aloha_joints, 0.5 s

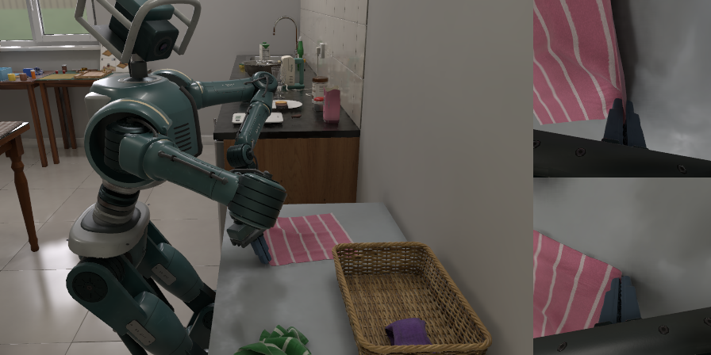R joints 80 35 -115 135 41 -80 157, 321 -105 780, 35 2 -94, -69 -67 -27, 2. L joints 93 31 -128 135 46 -71 5, 325 124 780, 33 1 -94, -88 36 -30, 2. Torso joints 341. Base. Camera 318 -1151 1395, 1 93 -36, 100 -1 -1
[1.629, 0.550, -2.230, 2.355, 0.798, -1.242, 0.084, 0.02, 1.396, 0.611, -2.007, 2.355, 0.721, -1.395, 2.748, 0.02, 0.341, 0.000, 0.000, 0.000]

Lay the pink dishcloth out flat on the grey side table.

[1.625, 0.547, -2.231, 2.356, 0.794, -1.245, 0.089, 0.20, 1.368, 0.622, -1.977, 2.348, 0.730, -1.408, 2.719, 0.20, 0.342, 0.000, 0.000, 0.000]
